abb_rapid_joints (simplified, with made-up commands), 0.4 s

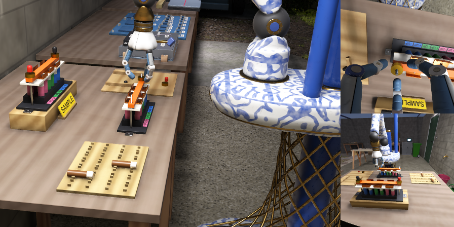R joints -3 24 0 119 0 37 -65, 456 20 107, 0 -1 -100, 36 93 0, 44, tips 0 -30 147, 26 15 147, -26 15 147. Torso joints 590. Base. Camera 265 1389 557, 6 -92 -39, -99 -9 5
MoveAbsJ [-3.5,24.0,-0.3,118.7,-0.3,37.2,-65.4], v10, fine, tool0;
g_MoveTo 43.5;
Set_thumb [0.0,-29.5,146.9];
Set_index [25.7,15.1,146.8];
Set_middle [-26.0,14.9,146.6];
Set_torso [590.2];
Set_base [0.0,0.0,0.0];

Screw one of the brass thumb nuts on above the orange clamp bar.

MoveAbsJ [6.9,24.5,11.9,118.7,-9.0,37.5,-107.9], v150, fine, tool0;
g_MoveTo 43.8;
Set_index [25.7,15.2,146.7];
Set_middle [-26.3,15.3,147.2];
Set_base [0.0,0.2,0.0];
